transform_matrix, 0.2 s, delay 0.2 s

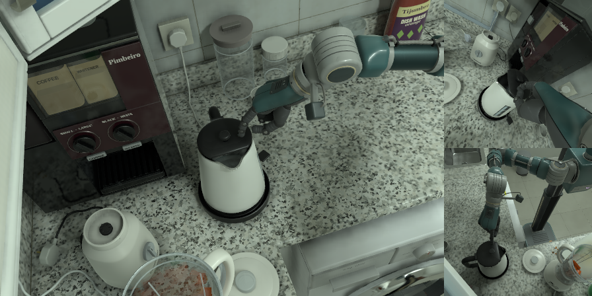R 259 -536 241, 1 0 -100, 86 -51 1, 0, tips 33 78 95, 29 110 121, 6 40 64, -10 38 59, -22 37 55. Camera 423 -29 889, -7 -61 -79, -96 26 -12
matrix: 0.509 0.861 0.007 0.259 0.861 -0.509 0.002 -0.536 0.006 0.005 -1.000 0.241; gripper: 0.000; thumb: 0.033 0.078 0.095; index: 0.029 0.110 0.121; middle: 0.006 0.040 0.064; ring: -0.010 0.038 0.059; little: -0.022 0.037 0.055

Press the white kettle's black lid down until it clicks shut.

matrix: 0.508 0.861 0.008 0.256 0.861 -0.508 0.004 -0.534 0.008 0.005 -1.000 0.211; index: 0.029 0.110 0.122
